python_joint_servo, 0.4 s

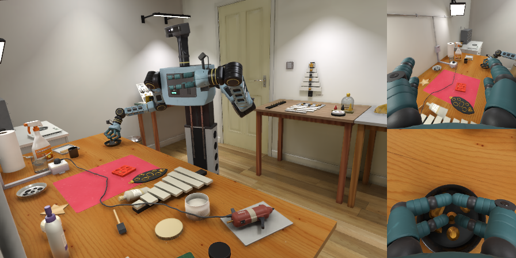R joints -46 14 61 100 80 -62 29, 202 -580 38, 64 -2 -76, -3 -100 0, 0, tips 19 -6 108, 19 8 108, -19 12 109, -19 -12 109. L joints 49 40 -5 80 -57 90 -143, 529 227 482, 13 -99 -7, -99 -12 -3, 112, tips 19 66 131, 19 -66 131, -19 -66 131, -19 66 131. Torso joints 755. Base. Camera 1343 714 568, -84 -45 -29, -45 89 -7
right.servo_j([-0.803, 0.237, 1.057, 1.750, 1.393, -1.079, 0.501])
right.gripper.move(0.000)
right.move_thumb(0.019, -0.006, 0.108)
right.move_index(0.019, 0.008, 0.108)
right.move_middle(-0.019, 0.012, 0.109)
right.move_ring(-0.019, -0.012, 0.109)
left.servo_j([0.861, 0.705, -0.091, 1.388, -0.995, 1.563, -2.503])
left.gripper.move(0.112)
left.move_thumb(0.019, 0.066, 0.131)
left.move_index(0.019, -0.066, 0.131)
left.move_middle(-0.019, -0.066, 0.131)
left.move_ring(-0.019, 0.066, 0.131)
torso.move(0.755)
base.move(0.000, 0.000, 0.000)

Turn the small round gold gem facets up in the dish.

right.servo_j([-0.818, 0.230, 1.040, 1.894, 1.327, -1.084, 0.650])
right.move_index(0.019, 0.007, 0.107)
right.move_middle(-0.019, 0.009, 0.107)
right.move_ring(-0.019, -0.009, 0.107)
left.servo_j([0.861, 0.705, -0.091, 1.387, -0.995, 1.564, -2.504])
